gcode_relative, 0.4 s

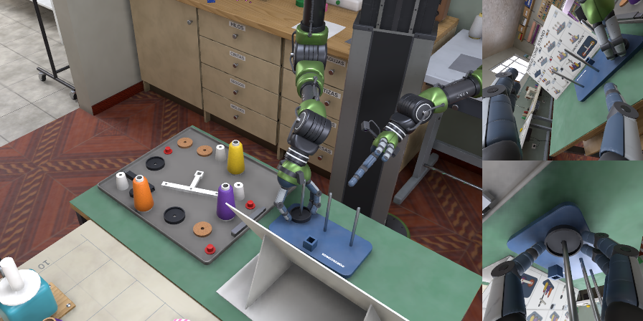R 489 -126 856, 20 26 -94, -69 72 5, 53, tips 0 -35 146, 12 36 146, -12 35 147. L 387 19 970, 96 -26 -8, -18 -40 -90, 126, tips 0 75 145, 12 -74 147, -12 -74 147. Base. Camera 1405 45 1787, -73 -27 -63, -35 94 0

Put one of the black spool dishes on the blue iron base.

T1 G91 G1 X-5.8 Y-8.7 Z31.5 A0.4 B0.2 C0.4 S68.6
T1 M100 (thumb) 0.0 -10.4 0.0
T1 M100 (index) 0.0 9.3 0.0
T1 M100 (middle) 0.0 8.3 0.2
T2 G91 G1 X0.3 Y0.2 Z-0.1
